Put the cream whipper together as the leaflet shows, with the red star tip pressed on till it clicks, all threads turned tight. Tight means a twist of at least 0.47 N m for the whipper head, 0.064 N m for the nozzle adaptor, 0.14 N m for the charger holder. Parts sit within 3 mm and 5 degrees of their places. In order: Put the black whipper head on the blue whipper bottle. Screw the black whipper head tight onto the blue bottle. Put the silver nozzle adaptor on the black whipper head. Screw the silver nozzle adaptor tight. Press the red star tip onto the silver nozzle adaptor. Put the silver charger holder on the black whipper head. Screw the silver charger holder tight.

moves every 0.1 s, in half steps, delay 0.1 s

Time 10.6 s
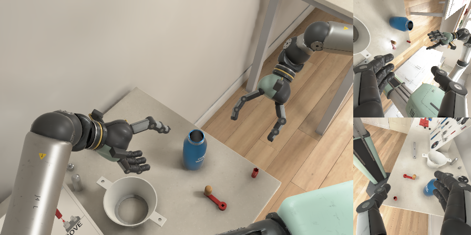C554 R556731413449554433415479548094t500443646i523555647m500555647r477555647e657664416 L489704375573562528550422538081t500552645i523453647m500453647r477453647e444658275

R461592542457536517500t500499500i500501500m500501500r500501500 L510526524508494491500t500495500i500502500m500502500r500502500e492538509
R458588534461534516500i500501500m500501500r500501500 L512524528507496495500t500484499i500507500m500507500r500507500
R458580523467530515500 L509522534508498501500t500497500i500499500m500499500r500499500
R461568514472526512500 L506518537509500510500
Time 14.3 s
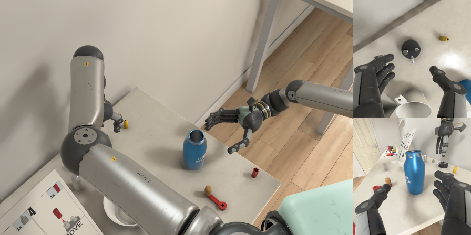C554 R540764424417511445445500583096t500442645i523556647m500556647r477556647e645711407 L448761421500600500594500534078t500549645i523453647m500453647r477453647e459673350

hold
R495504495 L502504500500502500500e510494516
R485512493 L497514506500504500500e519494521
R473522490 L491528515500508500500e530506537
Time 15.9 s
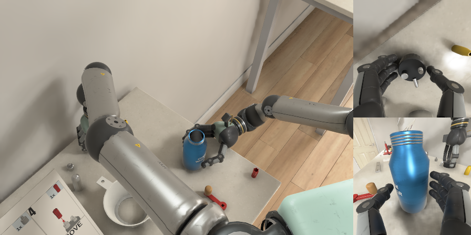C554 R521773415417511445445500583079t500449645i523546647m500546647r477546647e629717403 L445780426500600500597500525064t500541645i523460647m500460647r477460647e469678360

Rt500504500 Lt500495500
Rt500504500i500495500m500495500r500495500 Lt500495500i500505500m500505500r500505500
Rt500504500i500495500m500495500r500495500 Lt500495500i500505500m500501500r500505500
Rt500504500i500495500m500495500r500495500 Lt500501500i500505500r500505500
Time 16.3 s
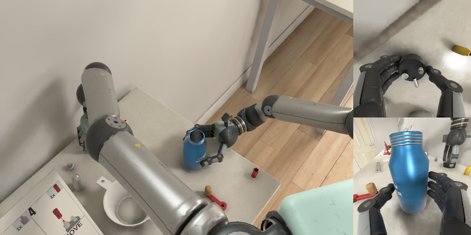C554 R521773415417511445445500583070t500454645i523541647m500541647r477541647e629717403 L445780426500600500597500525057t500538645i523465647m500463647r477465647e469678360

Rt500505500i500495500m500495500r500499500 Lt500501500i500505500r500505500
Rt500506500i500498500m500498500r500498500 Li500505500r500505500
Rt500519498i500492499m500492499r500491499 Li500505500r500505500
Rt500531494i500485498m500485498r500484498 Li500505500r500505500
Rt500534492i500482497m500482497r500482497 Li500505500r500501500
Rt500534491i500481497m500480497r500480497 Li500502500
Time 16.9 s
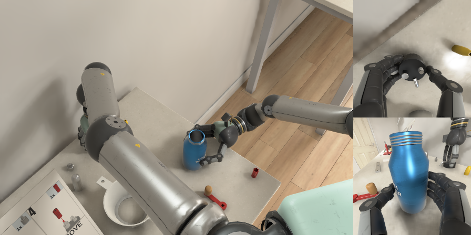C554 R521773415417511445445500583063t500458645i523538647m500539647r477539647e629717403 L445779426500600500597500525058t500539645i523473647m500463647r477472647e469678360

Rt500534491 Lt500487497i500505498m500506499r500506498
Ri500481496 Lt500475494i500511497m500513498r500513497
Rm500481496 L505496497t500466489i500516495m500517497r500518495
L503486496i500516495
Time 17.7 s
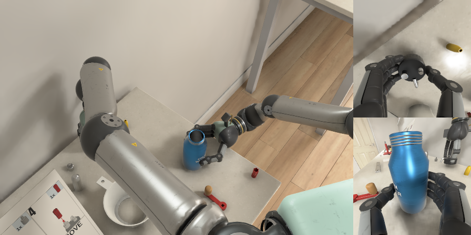C554 R521773415417511445445500583063t500458645i523538647m500538647r477538647e629717403 L445773426500600500597500525053t500536644i523474646m500465646r477473646e467675359

L503466496
L503486496
hold
hold
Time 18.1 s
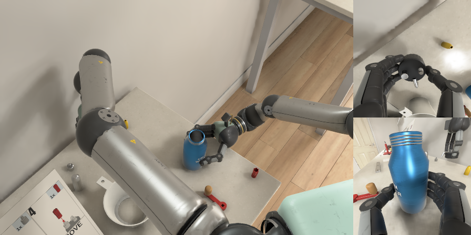C554 R521773415417511445445500583063t500458645i523538647m500538647r477538647e629717403 L445767426500600500597500525053t500536644i523475646m500465646r477473646e466669358

L513492496500490500500
L523486494500478500500
L536478490500456500500
L551472488500436500500
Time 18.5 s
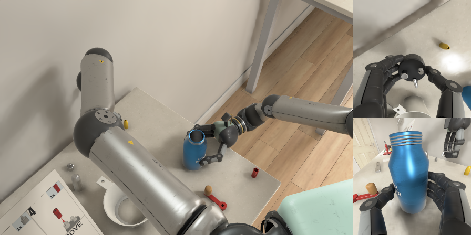C554 R521773415417511445445500583063t500458645i523538647m500538647r477538647e629717403 L448766425500600500593500537053t500536644i523474646m500465646r477473646e465668357

L567460487498418498500
L580452485498402498500
L583448485498394500500
L582448485498394500500
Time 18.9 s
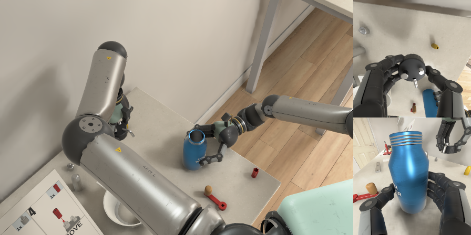C554 R521773415417511445445500583063t500458645i523538647m500538647r477538647e629717403 L463757423500600500552500585053t500536644i523475646m500465646r477473646e461667352

L578448484498396500500e504482503
L575452486500402500500e507468505
L579452487500400498500e513462510
L580454485498398498500e516462513
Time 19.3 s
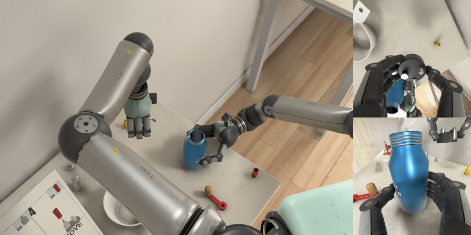C554 R521773415417511445445500583063t500458645i523538647m500538647r477538647e629717403 L479747420499600501478499598053t500536644i523475646m500465646r477473646e460663351

L580456485498400498500e521462518
L580460485498402500500e523464518
L581466487498402498500e527458519
L582472485498402498500e535444520
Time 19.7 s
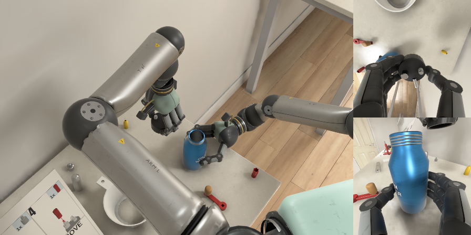C554 R521773415417511445445500583063t500458645i523538647m500538647r477538647e629717403 L498738417500600500413500549053t500536644i523475646m500465646r477473646e464652353

L580480485498408500500e541436519
L577488486498412500500e545440520
L567496487500424498500e539460519
L555502489500438498500e526488516
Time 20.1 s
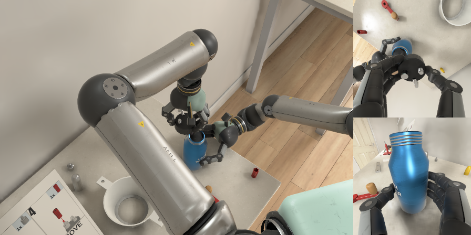C554 R521773415417511445445500583063t500458645i523538647m500538647r477538647e629717403 L514735414500600500401500487053t500536644i523474646m500465646r477473646e473640357

L540504490500452498500e515506517
L525504494500468500500
L515502496500482500500
L509502495500490498500
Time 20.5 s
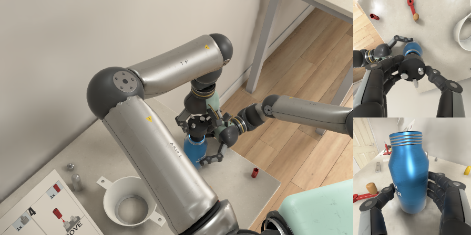C554 R521773415417511445445500583063t500458645i523538647m500538647r477538647e629717403 L520736413500600500407500463053t500536644i523474646m500465646r477473646e475640359

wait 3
L502498498
hold
hold
L501502496
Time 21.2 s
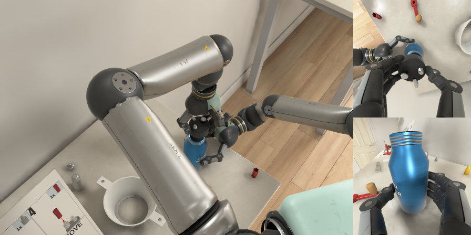C554 R521773415417511445445500583063t500458645i523538647m500538647r477538647e629717403 L520737413501600500408501460053t500536644i523474646m500465646r477473646e474641359

L499506496
L497514493
L497520491
L499522494
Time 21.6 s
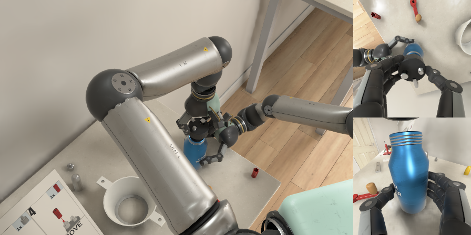C554 R521773415417511445445500583063t500458645i523538647m500538647r477538647e629717403 L520739413501600500408501460053t500536644i523474646m500465646r477473646e474642359

L501520496
L501518496500500502500
L501516496
L500512498
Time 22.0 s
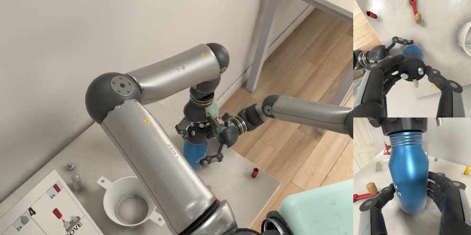C554 R521773415417511445445500583063t500458645i523538647m500538647r477538647e629717403 L519743412500600500408500460053t500536644i523474646m500465646r477473646e474645360

L500510498
hold
L501506496
L500506498
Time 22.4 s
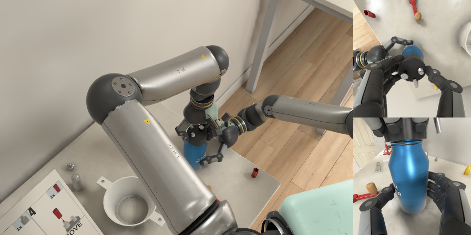C554 R521773415417511445445500583063t500458645i523538647m500538647r477538647e629717403 L520745412500600500408500460053t500536644i523475646m500465646r477473646e474646360

hold
hold
L500506498500518500500
L500506498500540500500
L500506498500570500500e512488504
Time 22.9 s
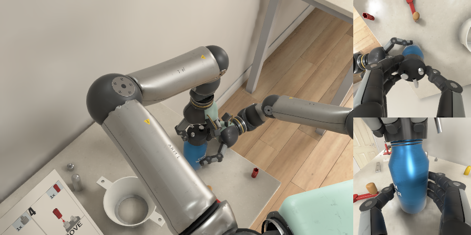C554 R521773415417511445445500583063t500458645i523538647m500538647r477538647e629717403 L519745412500600500405500469053t500536644i523475646m500465646r477473646e474646360

L500506498500594502500
L502504498502606502500
L502504498502610500500e512482502
L500504498500612500500
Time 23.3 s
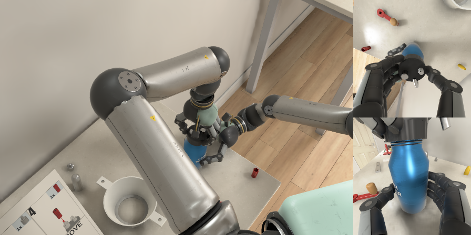C554 R521773415417511445445500584063t500458645i523538646m500538647r477538647e629717403 L520745412500600500407500537053t500536644i523475646m500465646r477473646e476642360

L502504498500610500500e519480505
L502504498502610500500
L502504498502612500500e509496506
L502504498502612500500
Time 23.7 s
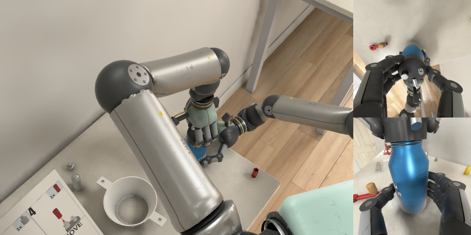C554 R521773415417511445445500584063t500458645i523538646m500538647r477538647e629717403 L519745412500600500463500593053t500536644i523475646m500465646r477473646e478637360

L502504498502612500500e501506504
L502504498502610500500
L502504498502610500500e501508504
L505504497502612500500e499510504
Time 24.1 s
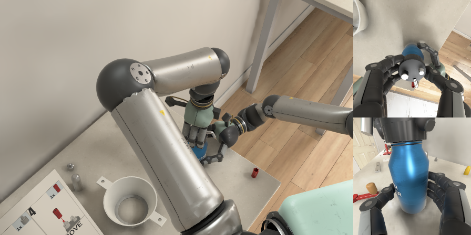C554 R521773415417511445445500584063t500458645i523538646m500538647r477538647e629717403 L519745412500600500544500590053t500536644i523475646m500465646r477473646e479636360

L503504496502610500500
L503502496500612500500e501506504
L503502496500610500500
L503502496500610498500e495510503
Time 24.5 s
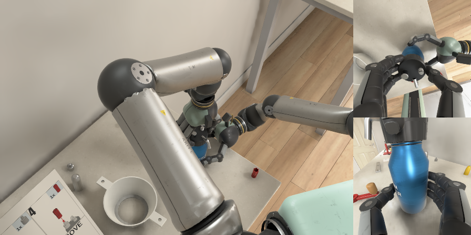C554 R522773415417511445445500584063t500458645i523538646m500538646r477538647e629717403 L519746412499600500598501520053t500536644i523475646m500465646r477473646e480636360

L503502496500610498500
L503502496500604498500
L503502496500590500500t500476494i500514496m500514497r500514497
L503502496500562500500t500492499i500505499m500505499r500505499
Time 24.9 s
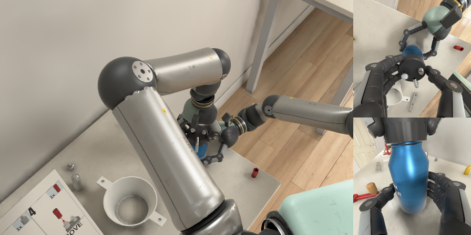C554 R522773415417511445445500584063t500458645i523538646m500538646r477538647e629717403 L520746412499600500589501454053t500536644i523475646m500465646r477473646e480635360

L503502496500530498500t500501500i500499500m500499500r500499500
L501498496500512498500
L501490496i500499500m500499500
L503470496500494500500t500501500r500499500
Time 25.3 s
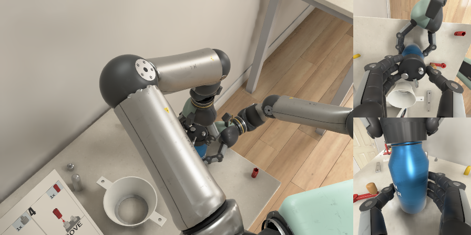C554 R521773415417511445445500583063t500458645i523538646m500538646r477538647e629717403 L519745412500600500577500436057t500538644i523472647m500463646r477471646e481634360

L503450496500482500500t500502500i500498500m500498500r500497500
L503452496500454500500t500507500i500492500m500494500r500491500
L500468498498424500500t500509500i500486500m500491500r500487500
L500484498498404500500t500506500i500487500m500494500
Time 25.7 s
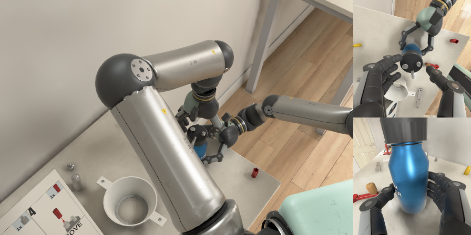C554 R521773415417511445445500583063t500458645i523538646m500538646r477538647e629717403 L520737412500600500591500458064t500541645i523468647m500459646r477466647e480630357

L500496498500396500500t500502500m500498500
L500500498500392500500m500501500e493520505
L500498498500390500500
L502498498498392500500
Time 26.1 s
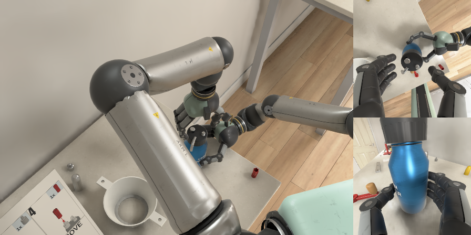C554 R521773415417511445445500583063t500458645i523538646m500538646r477538647e629717403 L519736412500600500590500544071t500545645i523457647m500456646r477458647e477635357

L502500498498390500500m500501500
L502500498500390500500
L500498498500392500500e495518505
L501498496500392500500e504498503
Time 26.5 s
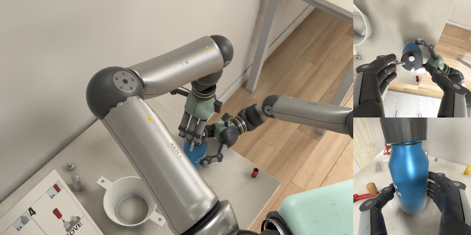C554 R521773415417511445445500583063t500458645i523538646m500538646r477538647e629717403 L520736412500600500538500592071t500545645i523457647m500456646r477457647e475639358

L502498498500392500500e506496503
L502498498500390500500e503504505
L502500498498388500500e504500503
L500498498498392500500
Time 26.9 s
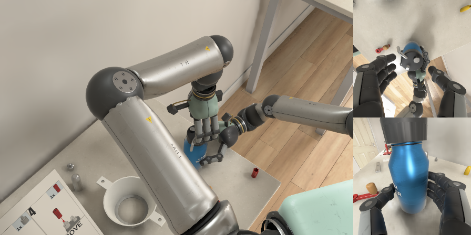C554 R521773415417511445445500583063t500458645i523538646m500538646r477538647e629717403 L520736412500600500450500586071t500545645i523457647m500457646r477457647e475639358

L500498498500390500500e503504505
L501500496500390500500e504498503
L503498496500390500500
L502498498500390500500e501504504
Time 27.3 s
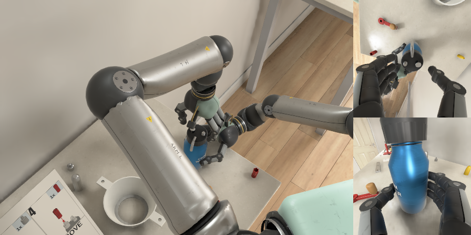C554 R521773415417511445445500583063t500458645i523538646m500538646r477538647e629717403 L519736412500600500405500532071t500545645i523457647m500457646r477457647e475639358

L500502498500394500500e504498503
L502514498500408500500
L502530498498428498500t500498500i500502500m500502500r500502500
L502538498500458498500t500495500i500505500m500505500r500505500
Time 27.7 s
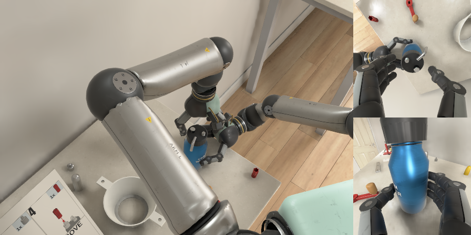C554 R521773415417511445445500583063t500458645i523538646m500538646r477538647e629717403 L520738412500600500408500460071t500545645i523457647m500457646r477457647e474641359

L502538498500484500500t500495500m500505500
L502524498t500495500i500505500m500505500r500505500e507510509
L502508498t500495500i500505500m500505500r500505500
L503500496t500495500i500505500m500505500r500505500
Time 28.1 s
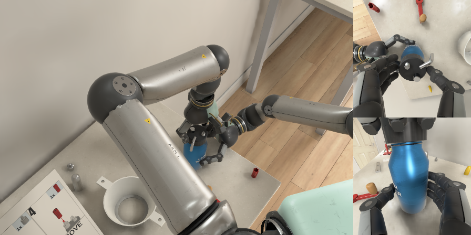C554 R521773415417511445445500583063t500458645i523538646m500538646r477538647e629717403 L520745412500600500414500448059t500540645i523463647m500463646r477463647e474645360

Lt500500501i500505500m500505500r500505500
Lt500501500i500505500m500501500r500505500
Li500505500r500505500
Li500505500m500499500r500505500
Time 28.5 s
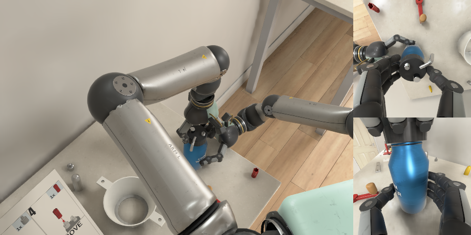C554 R521773415417511445445500583063t500458645i523538646m500538646r477538647e629717403 L520745412500600500414500449058t500540645i523468647m500465647r477468647e474646360

L500498498i500505500r500505500
Li500505500r500505500
Li500506500r500501500
Li500505500
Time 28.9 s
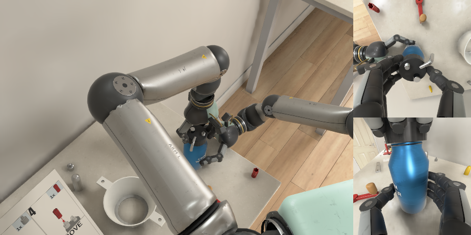C554 R521773415417511445445500583063t500458645i523538646m500538646r477538647e629717403 L520745412500600500414500449059t500540645i523474647m500464647r477472647e474646360

Lt500494500i500503499m500503500r500503499
Lt500482497i500508498m500509499r500510498
L498500498t500470492i500514495m500515497r500516495
Lt500468490i500517495m500517497r500518495
Lt500467489i500519494m500518496r500520494
Lt500468490
Lm500519496
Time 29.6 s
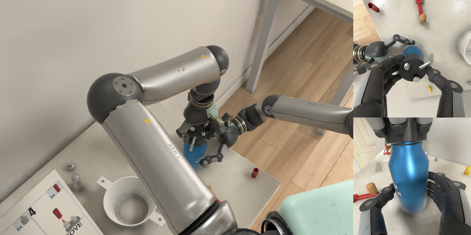C554 R521773415417511445445500583063t500458645i523538646m500538646r477538647e629717403 L520745412500600500414500449053t500536644i523475647m500466646r477474646e474646360

L500498498500508500500
L500498498500526500500
L500498498502554502500
L502498498502584502500
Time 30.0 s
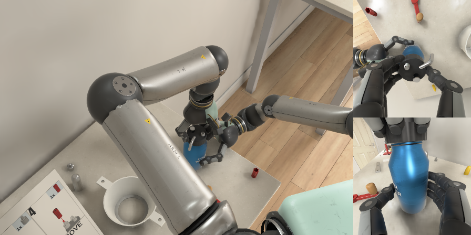C554 R521773415417511445445500584063t500458645i523538646m500538646r477538647e629717403 L519745412501600500408500461053t500537644i523476647m500466646r477474646e474645360

L502498498500602500500e514478502
L500498498500606500500
L501498496502610500500
L501498496502610500500e516478503
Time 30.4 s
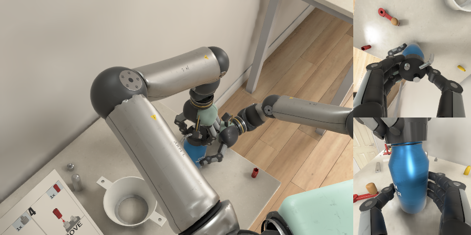C554 R521773415417511445445500584063t500458645i523538646m500538646r477538647e629717403 L519745412500600500406501535053t500537644i523476647m500466646r477474646e476641360

L500498498502608500500
L502498498502610502500
L502498498502610502500e507500505
L502498498502610500500
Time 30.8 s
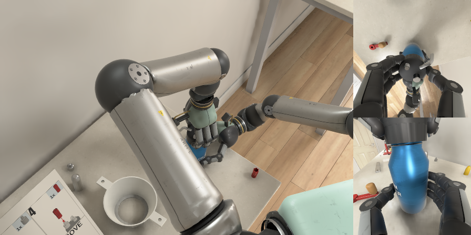C554 R521773415417511445445500584063t500458645i523538646m500538646r477538647e629717403 L519746412500600500461500592053t500537644i523476647m500466646r477474646e479637360

L500498498500612500500e500504502
L500498498502612500500
L500498498502610500500e498506502
L500498498502610500500
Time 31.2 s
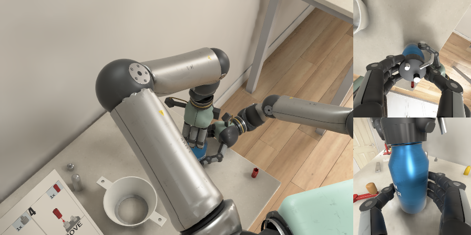C554 R521773415417511445445500584063t500458645i523538646m500538646r477538647e629717403 L519746412500600500542501591053t500537644i523476647m500466646r477474646e479636360

L500500498502610500500e500506502
L502498498502608500500
L502498498500610500500e502502502
L502500498500610500500e499506504
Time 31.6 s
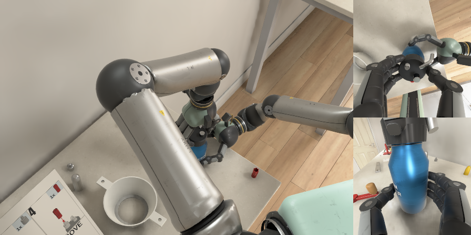C554 R521773415417511445445500584063t500458645i523538646m500538646r477538647e630717403 L519746412499600500595501531053t500537644i523476647m500466646r477474646e479636360

L500498498500608498500
L500498498500606498500
L502500498502590500500t500483497i500509498m500509499r500510498
L503498496502560500500t500499500i500501500m500501500r500501500
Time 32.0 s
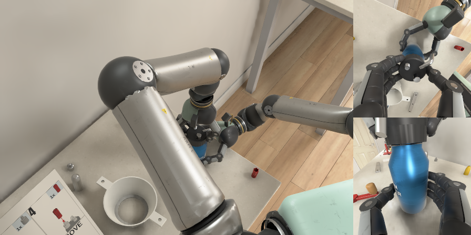C554 R521773415417511445445500584063t500458645i523538646m500538646r477538647e629717403 L519746412500600500586501448053t500537644i523476647m500466646r477474646e481634360

L501498496500534500500t500501500i500499500m500499500r500499500
hold
L500488498t500500499i500499500m500499500r500499500
L501470496m500499500r500499500
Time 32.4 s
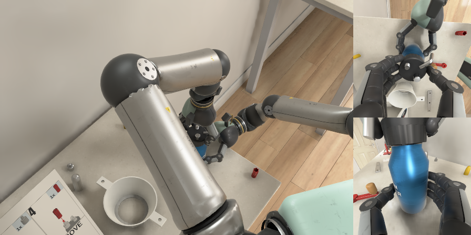C554 R521773415417511445445500584063t500458645i523538646m500538646r477538647e629717403 L519746412500600500577501436057t500539645i523474647m500464647r477472647e481633360

L503458496500482498500t500504500i500495500m500495500r500495500
L503456496500456498500t500508500i500487499m500492500r500488500
L500468498498428500500t500508501i500484500m500492500r500486500
L502484498498406500500t500505501i500488500m500496500
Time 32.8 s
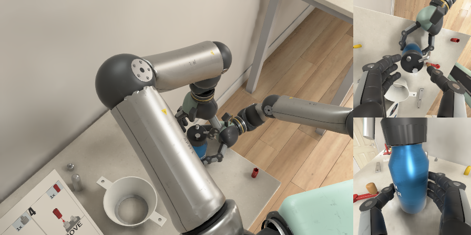C554 R521773415417511445445500583063t500458645i523538646m500538646r477538647e629717403 L519738412500600501589500455067t500544644i523466647m500459647r477465647e480630357

L502496498498394500500t500501501i500494500m500499500e493520507
L502498498500390500500t500499500
Rt500534490i500482497m500482497r500481496 L502498498500390500500t500498500
L500498498500392500500
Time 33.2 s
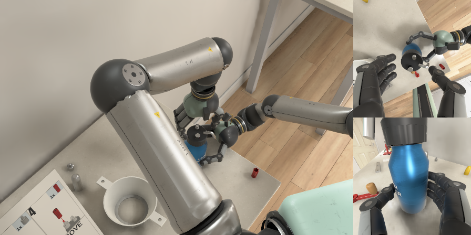C554 R521773415417511445445500583063t500458645i523538646m500538646r477538647e629717403 L519737412500600500595500531072t500546645i523457647m500456647r477457647e477634357

L500500498498390500500
L500498498498390500500e499518508
L502498498500392500500
L503498496500390500500
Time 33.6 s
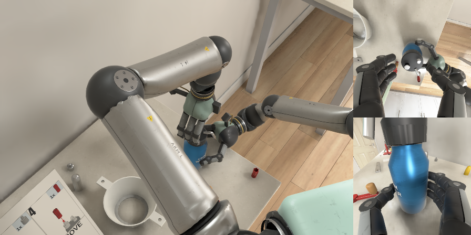C554 R521773415417511445445500583063t500458644i523538646m500538646r477538647e629717403 L519736412500600500533500595071t500545645i523457647m500456647r477457647e474639358

L503500496498388500500e503504505
L500498498498390500500
L502498498500392500500e505500505
L502500498500390500500e506496503
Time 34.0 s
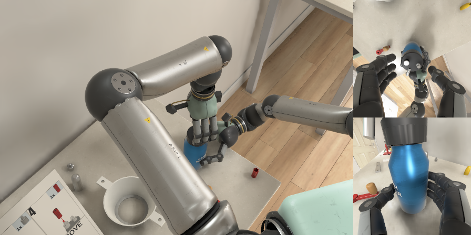C554 R521773415417511445445500583063t500458644i523538646m500538646r477538647e629717403 L519737412500600500461500592071t500545645i523457647m500456647r477457647e474640358

L502498498500392500500
L501498496498392500500e504500503
L500498498498390500500e506496503
L502498498500390500500
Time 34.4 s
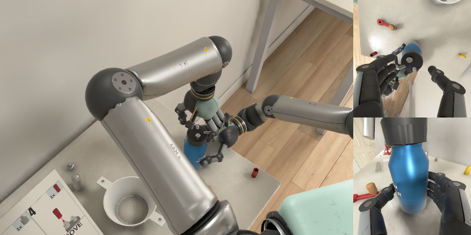C554 R521773415417511445445500583063t500458644i523538646m500538646r477538647e629717403 L519737412500600500403500524071t500545645i523457647m500456647r477457647e474640358

L502498498500392500500e504500503
L501498496498392500500
L501498496500392500500e499508504
L500500498500390500500e502498502
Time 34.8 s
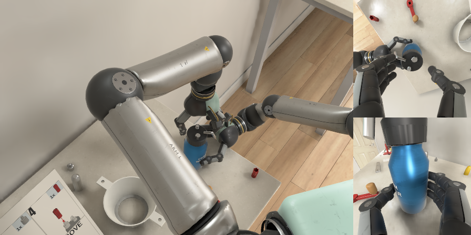C554 R521773415417511445445500583063t500458644i523538646m500538646r477538647e629717403 L519737412500600500411500455071t500545645i523457647m500456647r477457647e474640358

L502498498500390500500e504498503
L502498498500390500500e502502502
L500502498500394498500e504500503
L500506498500396498500
